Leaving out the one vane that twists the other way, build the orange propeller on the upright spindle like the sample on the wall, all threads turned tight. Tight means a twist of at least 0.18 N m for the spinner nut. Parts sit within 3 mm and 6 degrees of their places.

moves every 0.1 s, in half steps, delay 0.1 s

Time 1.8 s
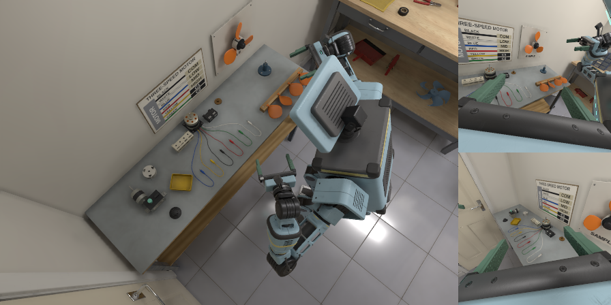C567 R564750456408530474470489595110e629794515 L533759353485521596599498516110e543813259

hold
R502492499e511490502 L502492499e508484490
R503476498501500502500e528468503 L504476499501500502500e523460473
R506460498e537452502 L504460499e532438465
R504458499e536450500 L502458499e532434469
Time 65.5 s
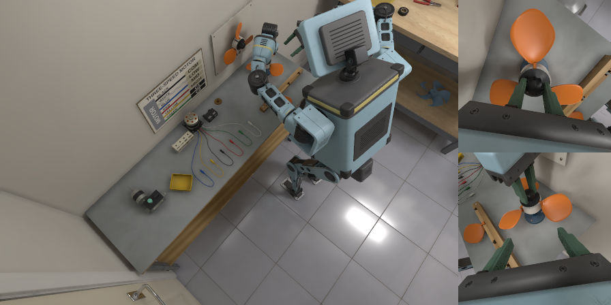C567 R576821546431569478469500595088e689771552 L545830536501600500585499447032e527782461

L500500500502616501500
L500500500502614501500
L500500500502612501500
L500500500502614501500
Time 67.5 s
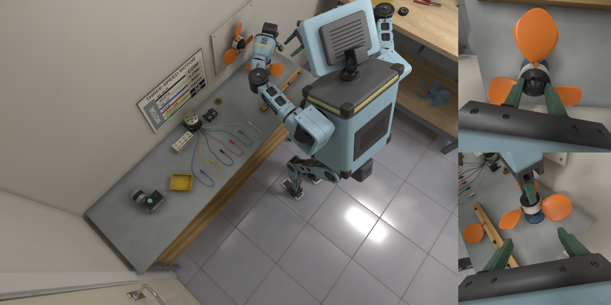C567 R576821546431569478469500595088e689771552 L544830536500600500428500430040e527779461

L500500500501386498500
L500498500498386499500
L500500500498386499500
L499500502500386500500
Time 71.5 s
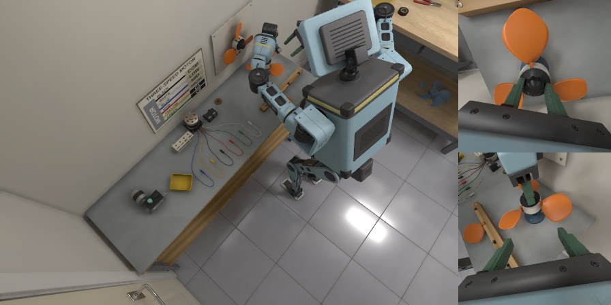C567 R576821546431569478469500595088e689771552 L544830536500600500415500447040e527780461

L500500500498384499500
L500500500498386499500
L502500501500388500500
L500500500500388500500
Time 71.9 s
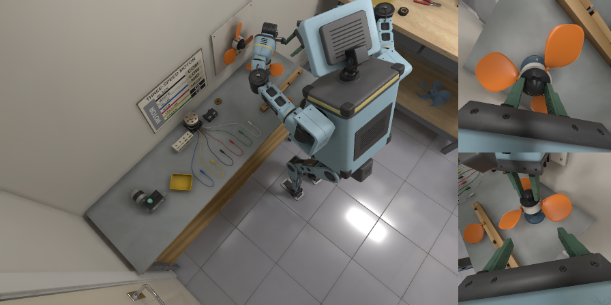C567 R576821546431569478469500595088e689771552 L544830536500600499485499401040e528781461

L500500500500386500500
L500500500500384500500
L500500500500382500500
L500500500500382500500
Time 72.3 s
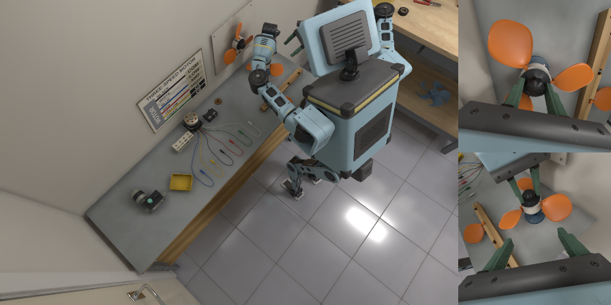C567 R576821546431569478469500595088e689771552 L544830536500600500564500424040e527782461

L500500500500382500500
L500500500500380500500
L500500500500382500500e502514501
L500500500500416500500
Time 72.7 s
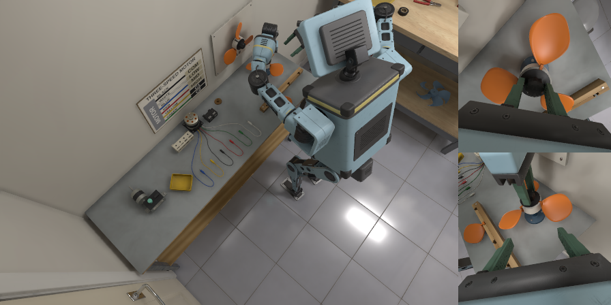C567 R576821546431569478469500595088e689771552 L544830536500600500600500502040e527783461

L500502500500462500500
hold
hold
L500500500500550500484
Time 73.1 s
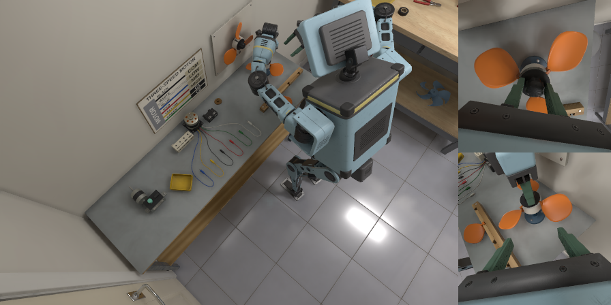C567 R576821546431569478469500595088e689771552 L544831536500600500592500539040e528784461

L500500500500600500500
L500500500500618500500
L500500500500620500500
L498500499500620500500
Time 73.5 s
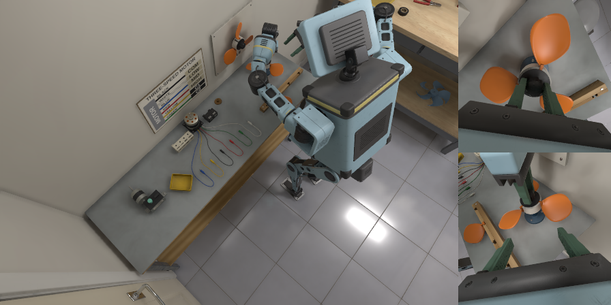C567 R576821546431569478469500595088e689771552 L545831536500600500598500482032e527783461

L498500499500618500500
L498500499500616500500
L498500499502616501500
L498500499502614501500
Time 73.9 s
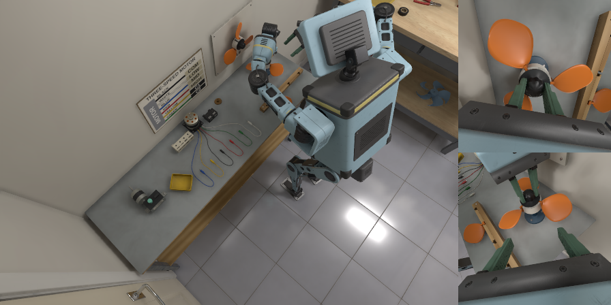C567 R576821546431569478469500595088e689771552 L545831536501600500548499412032e527782461

L497500501500612500500
L497500501502614501500
L497500501502614501500
L497500501502614501500
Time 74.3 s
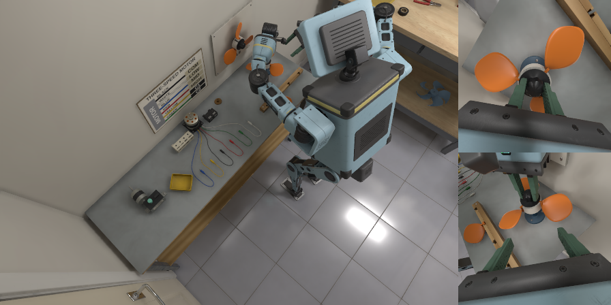C567 R576821546431569478469500595088e689771552 L545831536500600499466500406032e527781461

L499500502502614501500
L499500502500614500500
L499500502500616500500
L499500502503588499500
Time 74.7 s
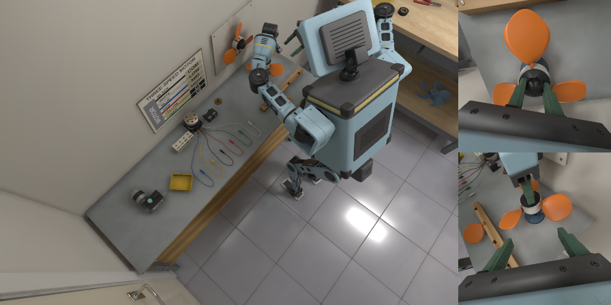C567 R576821546431569478469500595088e689771552 L544831535500600499407500464032e527779461

L499500502503542499500
hold
L499500502500500500500
hold
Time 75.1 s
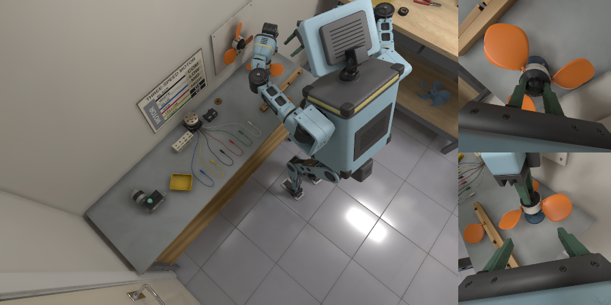C567 R576821546431569478469500595088e689771552 L544831535500600499400500504032e527779461

L499500502500498500510
L499500502500468500508
L502500501500420500500
L502500501500392500500
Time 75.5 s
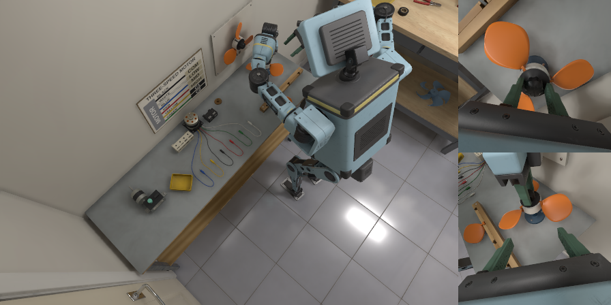C567 R576821546431569478469500595088e689771552 L544831536500600499400500494040e527779461

L502500501500386500500
L500500500500386500500
L500500500500386500500
L500500500500386500500
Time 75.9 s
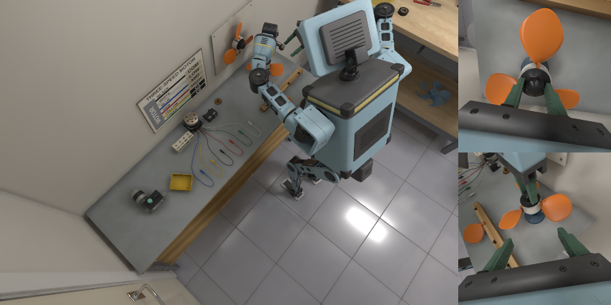C567 R576821546431569478469500595088e689771552 L544831536500600499436500423040e527780461

L500500500500386500500e501512498
L500500500500386500500
L500500500500386500500
L500500500500386500500
